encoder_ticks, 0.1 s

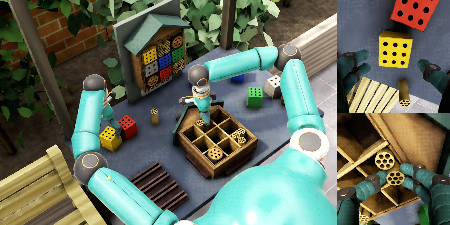R joints 119 67 -79 110 102 -94 100, 470 -176 85, -5 -12 -99, 86 -51 2, 17, tips 0 -17 145, 12 17 146, -12 18 146. L joints 121 45 -80 57 -81 93 -118, 652 143 97, 1 0 -100, -92 -39 -1, 72, tips 0 45 145, 12 -44 147, -12 -43 147. Torso joints 375. Base. Camera -215 451 1222, 54 -36 -76, -61 -79 -5
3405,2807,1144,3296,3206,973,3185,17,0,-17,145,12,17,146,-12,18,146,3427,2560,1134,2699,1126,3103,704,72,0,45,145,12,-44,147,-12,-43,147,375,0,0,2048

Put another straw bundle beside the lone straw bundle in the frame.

3404,2807,1144,3296,3206,973,3184,3,0,-14,144,12,15,145,-12,16,145,3420,2551,1133,2693,1122,3095,688,62,0,40,145,12,-39,147,-12,-38,147,375,0,0,2048
